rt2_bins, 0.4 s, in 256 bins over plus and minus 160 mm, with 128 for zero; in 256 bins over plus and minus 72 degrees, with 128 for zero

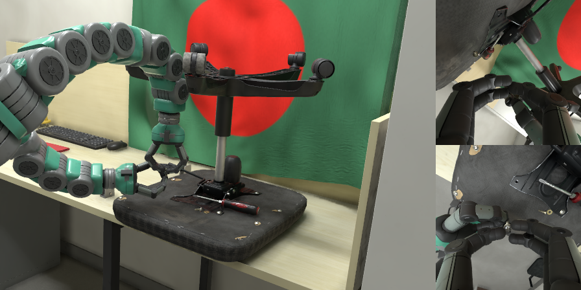R 734 -327 172, 0 0 -100, 38 -93 0, 5, tips 0 -13 129, 12 11 130, -12 7 129. L 744 -324 153, 58 -82 1, 58 42 70, 0, tips 0 8 130, 12 -3 130, -12 -6 131. Camera -406 -931 591, 90 36 -25, 39 -92 7

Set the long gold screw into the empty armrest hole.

0 128 128 128 128 128 128 249 128 128 128 128 128 128 128 128 128 128 128 128 128 128 128 234 128 133 128 128 121 128 128 123 128
